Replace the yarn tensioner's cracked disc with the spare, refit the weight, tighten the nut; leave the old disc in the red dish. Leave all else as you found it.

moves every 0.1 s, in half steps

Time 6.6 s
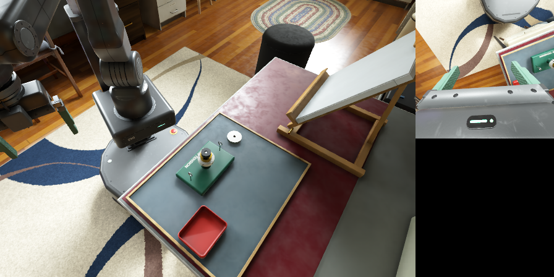C552 R413603326500600500585500553110e428518414

R500502502500500500460
R517502505500514500460
R542502510500536500460
R569504515500556500500
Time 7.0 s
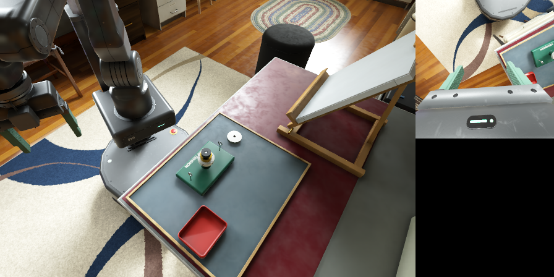C552 R419603327500600500593500538080e428518415

R588506521500572500460
R599506523500580500478
R601508525500584498500
R599510523500584498500
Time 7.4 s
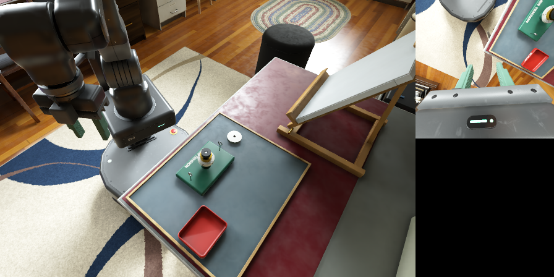C552 R439604332500600500598500480048e429518419

R599512523500584498500
R601512523500584498500
R601512523500584498500
R599512523500584498500
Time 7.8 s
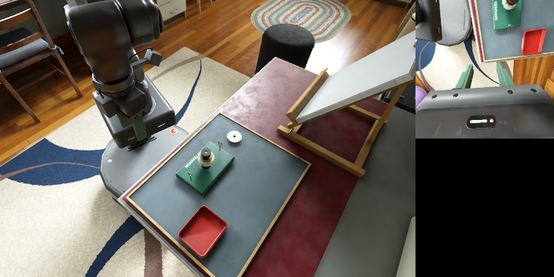C552 R460606337500600500569500427048e430518419

R598514521500584498500
R600514521500584498500
R601514523502584498500
R597514523502584498500
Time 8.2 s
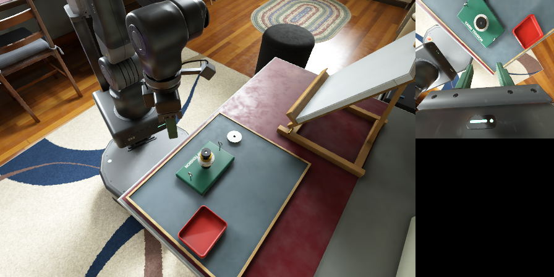C552 R481609342500600500514500401048e434518416

R592514520500580500500
R577512516500566500500
R559510513500548498500
R532506509500530498500
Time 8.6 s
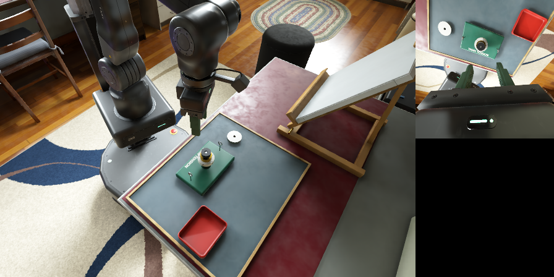C552 R496611346500600500471500404048e441519412

R513504504
hold
hold
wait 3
R496502501
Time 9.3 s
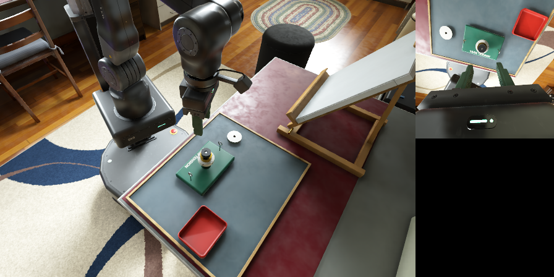C552 R497611346500600500469500405048e442520412

hold
R498502500
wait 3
R498512500e496510503
R498526500e496524503
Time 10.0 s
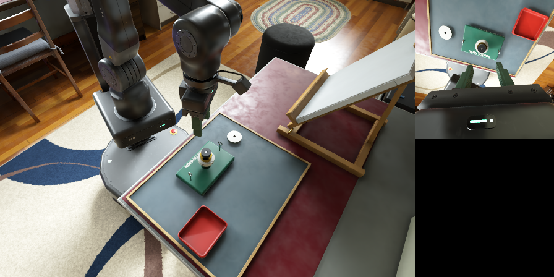C552 R497612346500600500469500405048e442520412

R500542500e498538502
R500552500e500542500
R498554502e500542500
R498546502e498540502
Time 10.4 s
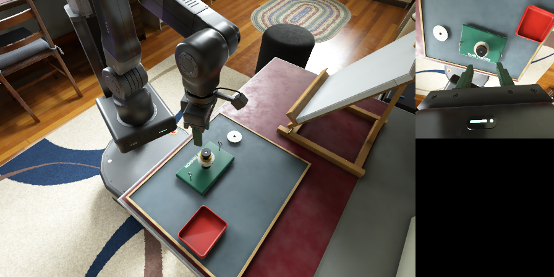C552 R497622346500600500469500405048e442529411

R498544500e496540503
R500544500e496542503
R500544500e496542503
R500542500e496542503
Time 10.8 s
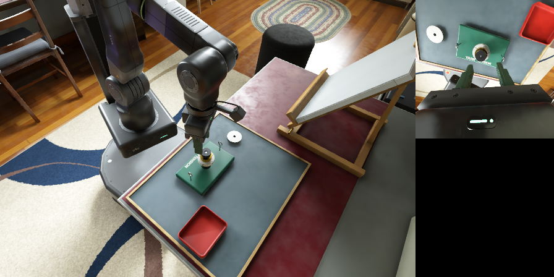C552 R497632346500600500469500405048e442538411

R498534500e495542505
R498522500e493532505
hold
hold
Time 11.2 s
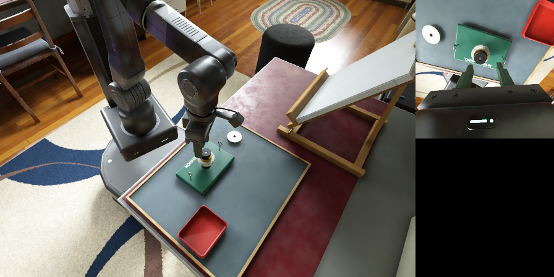C552 R497635346500600500469500405048e441544412

hold
hold
hold
R509512509
R518524513
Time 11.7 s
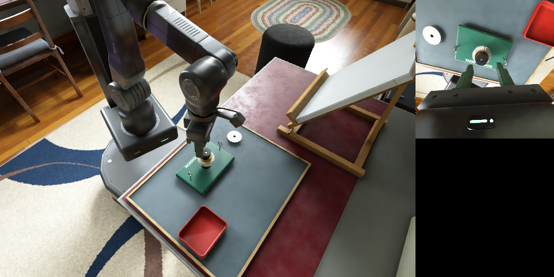C552 R498637347500600500469500405048e442544411

R516534512
R507540505
R500538502
R500530500
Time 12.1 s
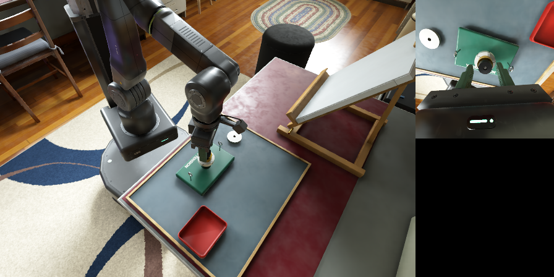C552 R500644348500600500469500405048e445545410

R498516500
hold
hold
R500502500500500500469
hold
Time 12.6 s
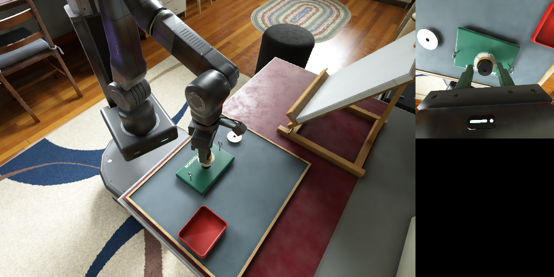C552 R500645347500600500469500405048e446545409

hold
R498502502
hold
hold
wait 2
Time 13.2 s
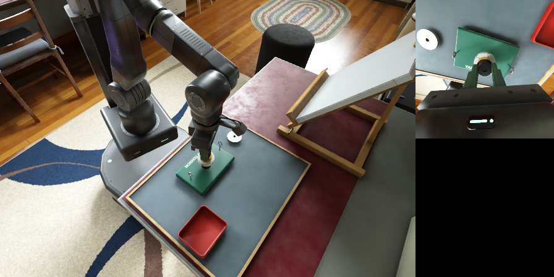C552 R500645347500600500469500405027e446545409

R498502502500460498500
R498502502500416500500
R498502502500394500500
R498502502500388500500
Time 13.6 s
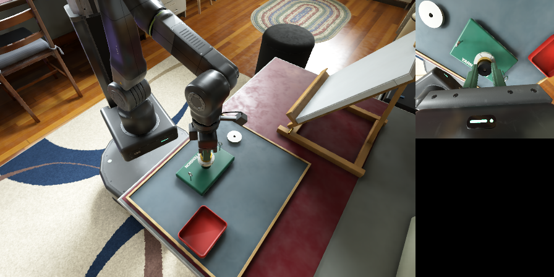C552 R500645347500600500517500401027e446545409

R498502502500386500500
R498502502500386500500
R498502502500386500500
R498502502500386500500
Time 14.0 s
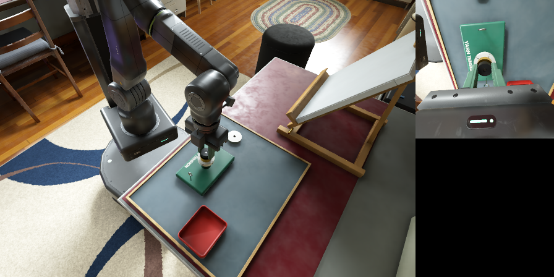C552 R500645347500600500578500438027e446545409

R498502502500386500500
R498502502500386500500
R500502502500386500500
R500502502500384500500
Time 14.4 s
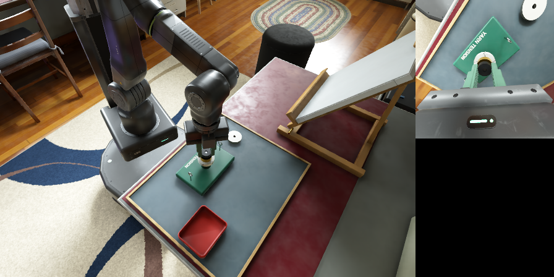C552 R500645347500600500597500526027e446545409

R500502502500384500500
R500502502500386500500
R500502502500386500500
R500502502500386500500
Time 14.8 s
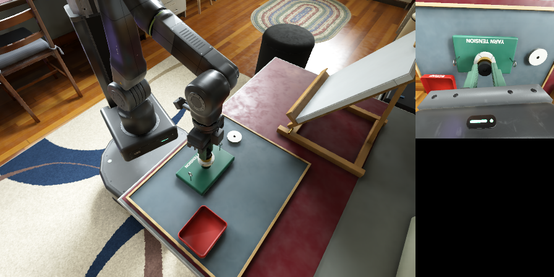C552 R500645347500600500545500589027e446545409

R500502502500386500500
R500502502500386500500
R500502502500386500500
R500502502500386500500
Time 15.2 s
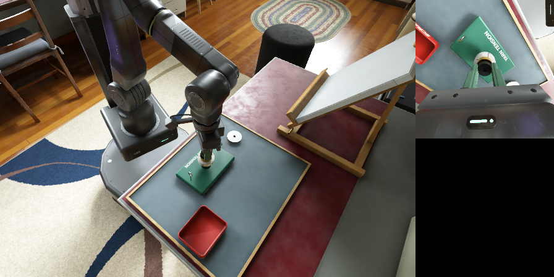C552 R500645347500600500464500593027e446545409

R500502502500386500500
R500502502500386500500
R500502502500386500500
R500502502500386500500
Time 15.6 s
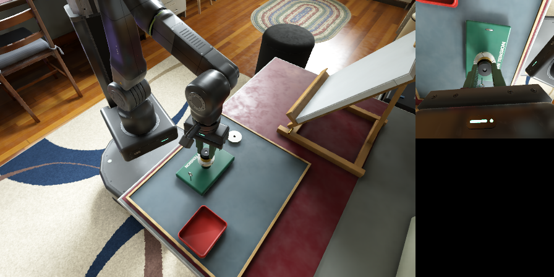C552 R500645347500600500407500536027e446545409

R500502502500386500500
R500502502500388500500
R500502502500408500500
R500502502500434500510
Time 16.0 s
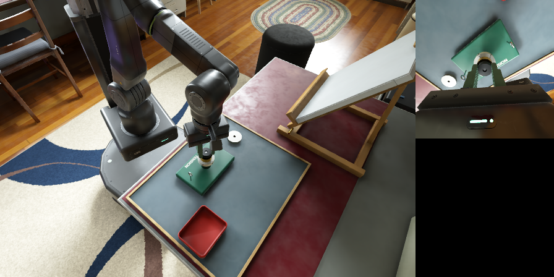C552 R500645347500600500405500467027e446545409

R500502502500462500500
R498502502500482500500
hold
R498502502500498500500
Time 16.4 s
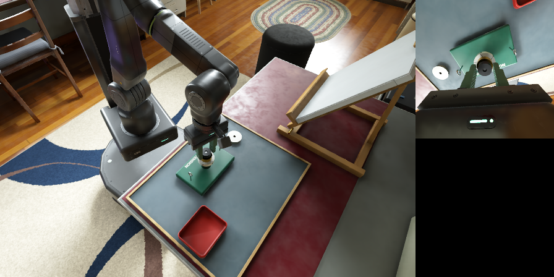C552 R500645347500600500417500445035e446545409

hold
R500502500
hold
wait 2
R498502500500528500500
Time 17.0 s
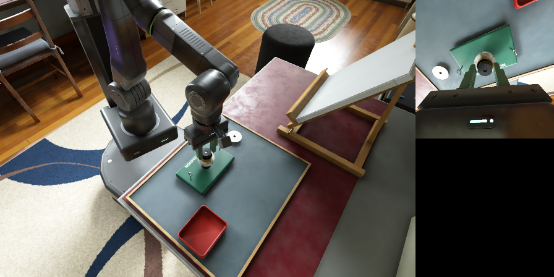C552 R500645348500600500417500445037e446545409

R498502500500560500500
R500502500500588498500
R500500500500604498500
R498500500500612500500
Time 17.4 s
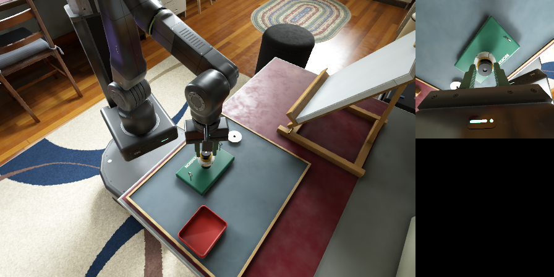C552 R500645347500600500400500500037e445545409

R498502500500614500500
R500502500500614500500
R500502502500614500500
R500502502500614500500
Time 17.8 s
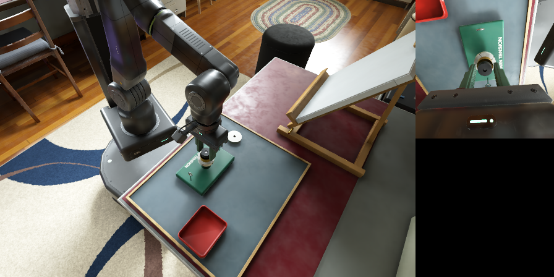C552 R500645347500600500433500574037e446545409

R498502500500612500500
R498502500500612500500
R498502500500614500500
R500502500500614500500
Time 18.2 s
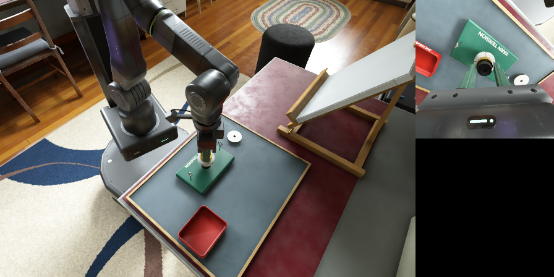C552 R500645348500600500499500600037e446545409

R500500500500614500500
R500500500500614500500
R498502500500614498500
R498502500500614498500
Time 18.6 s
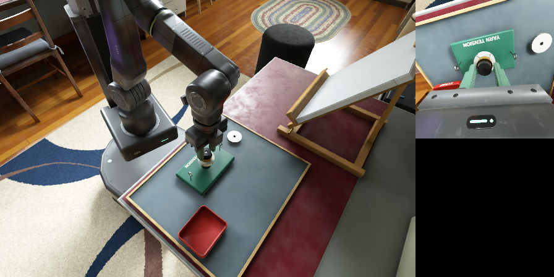C552 R500645347500600500580500560037e446545409

R498502500500614500500
R500502500500614500500
R500502502500614500500
R500500502500614500500
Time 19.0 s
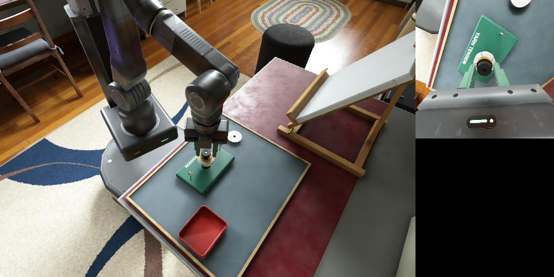C552 R500645347500600500600500491037e446545409

R500502500500610500500
R500502500500590498500
R498502500500566498480
R498500500500538500500
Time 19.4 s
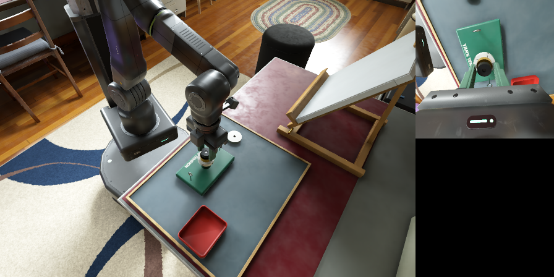C552 R500645347500600500565500424037e446545409

R498502500500518500500
hold
R500502500
hold
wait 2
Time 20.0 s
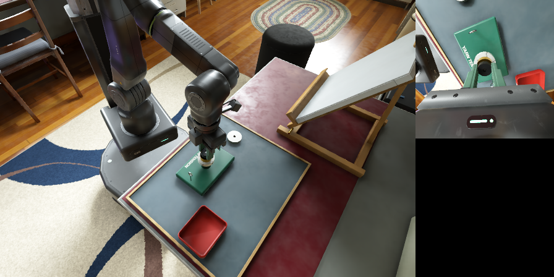C552 R500645347500600500559500419027e446545409

hold
R500502500500472500500
R500502500500440500500
R500502500500412500500
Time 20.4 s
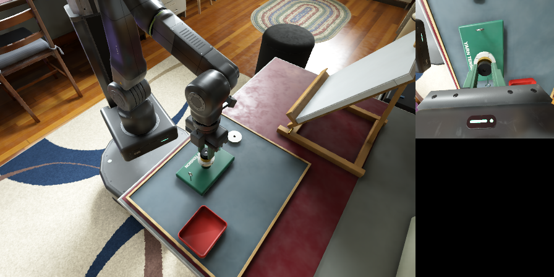C552 R500645347500600500580500439027e446545409

R500502500500396500500
R500502500500388500500
R500502500500386500500
R500502500500386500500
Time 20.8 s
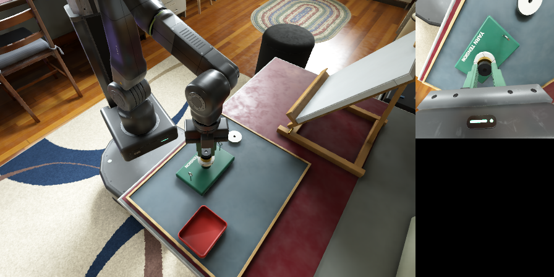C552 R500645347500600500599500517027e446545409

R500502500500386500500
R500502500500386500500
R500502500500386500500
R500502500500386500500
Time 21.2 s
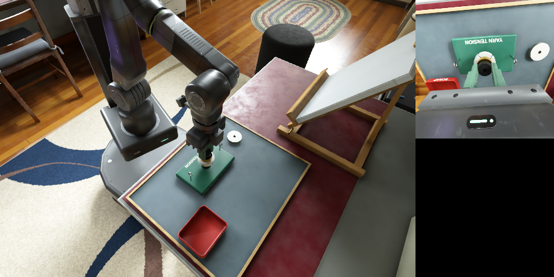C552 R500645347500600500554500584027e446545409

R500502500500386500500
R500502500500386500500
R500502500500386500500
R500502500500388500500
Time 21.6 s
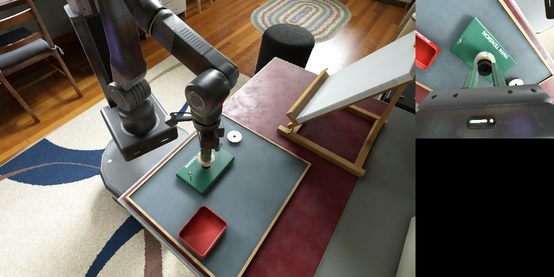C552 R500645347500600500474500597027e446545409

R500502500500388500500
R500502500500386500500
R500502500500386500500
R500502500500386500500
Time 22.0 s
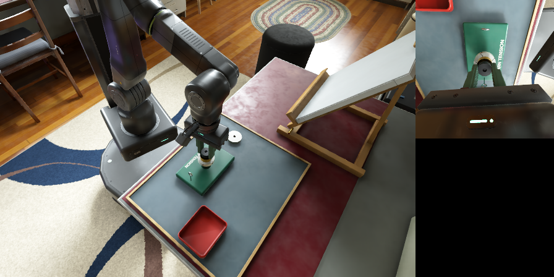C552 R500645347500600500411500546027e446545409

R500502500500386500500
R500502500500386500500
R500502500500390500500
R500502500500408500500
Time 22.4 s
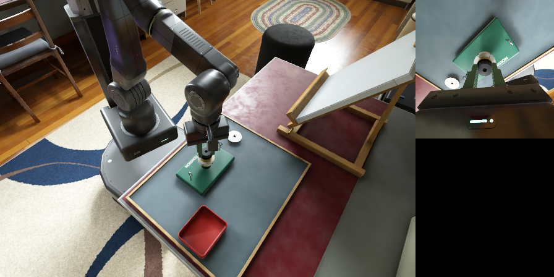C552 R500645347500600500405500468027e446545409

R500502500500434500510
R500502500500462500500
R500502500500482500500
hold
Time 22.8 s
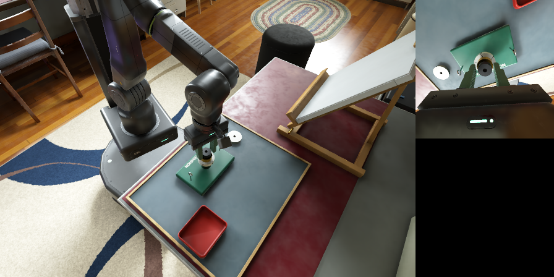C552 R500645347500600500417500445037e446545409

hold
hold
hold
R498502500500532500500
R498502500500568500500
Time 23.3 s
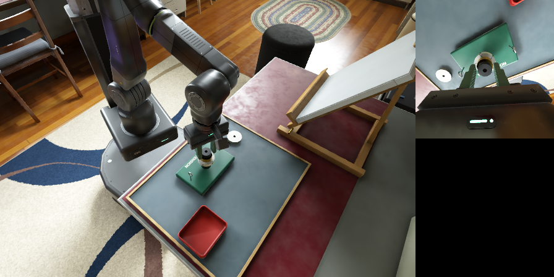C552 R500645347500600500409500459037e446545409

R498502500500594500500
R500500502500606500500
R500500502500612500500
R498502500500614500500
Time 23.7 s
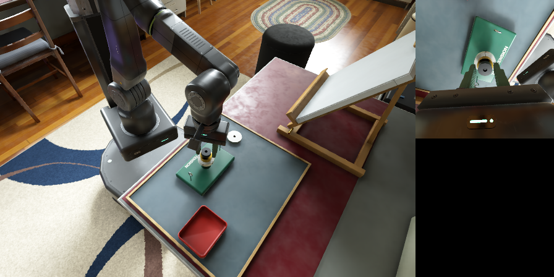C552 R500645347500600500406500534037e446545409

R498502500500614500500
R498502500500614500500
R500502502500614500500
R500502502500614500500
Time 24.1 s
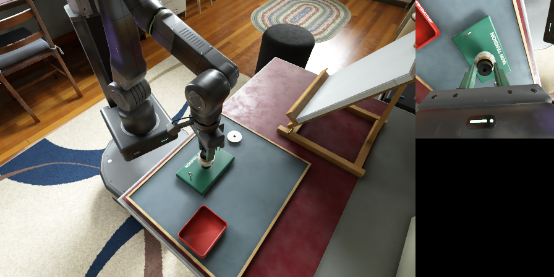C552 R500645348500600500463500593037e446545409

R498502500500612500500
R498502500500612500500
R498500500500614500500
R500500502500614500500
